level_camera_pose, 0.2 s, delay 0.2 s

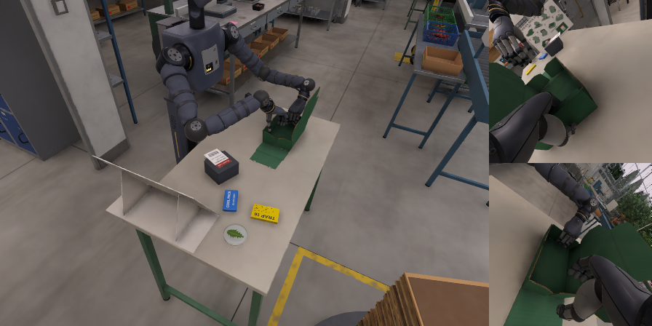R 184 784 1136, 12 99 -5, 71 -5 70, 61, tips 15 9 125, 21 84 125, 4 85 125, -12 85 122, -28 87 109. L 310 896 1350, -2 100 -3, 60 4 80, 3, tips 14 -45 121, 16 -63 124, 3 -62 123, -13 -61 121, -27 -84 111. Base. Camera 1721, 3 68 74, 100 -4 0
R546696534512599495571495570061t500500500i500500500m500500500r500500500l500500500 L578724588498600497560504580003t500500500i500500500m500500500r500500500l500500500 B500500500

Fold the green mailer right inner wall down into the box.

R538699524507599511593490535061 L577724588498600497560503580000t505471484i504525489m501507497r501504499l500497500
